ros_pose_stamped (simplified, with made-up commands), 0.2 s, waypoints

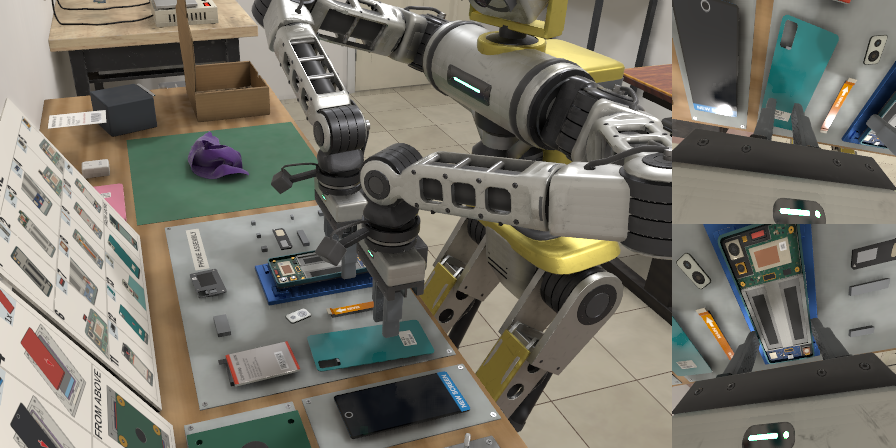R 343 44 32, -1 -1 -100, -9 -100 1, 72. L 359 233 49, 0 0 -100, -9 -100 0, 23. Base. Camera 694 853 596, -34 -80 -50, -92 39 0
right_pose: {position: {x: 0.3427, y: 0.0441, z: 0.0322}, orientation: {x: 0.999, y: -0.043, z: -0.005, w: 0.004}}
right_gripper: {position: 0.0715}
left_pose: {position: {x: 0.3588, y: 0.2326, z: 0.0493}, orientation: {x: 0.999, y: -0.045, z: -0.001, w: 0.001}}
left_gripper: {position: 0.0230}
base: {forward: 0.0000, left: 0.0000, turn_left: 0.000}

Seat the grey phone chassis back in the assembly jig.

right_pose: {position: {x: 0.3427, y: 0.0441, z: 0.0302}, orientation: {x: 0.999, y: -0.046, z: -0.004, w: 0.000}}
right_gripper: {position: 0.0690}
left_pose: {position: {x: 0.3596, y: 0.2328, z: 0.0493}, orientation: {x: 0.999, y: -0.045, z: -0.001, w: 0.002}}
base: {forward: -0.0003, left: 0.0000, turn_left: 0.000}
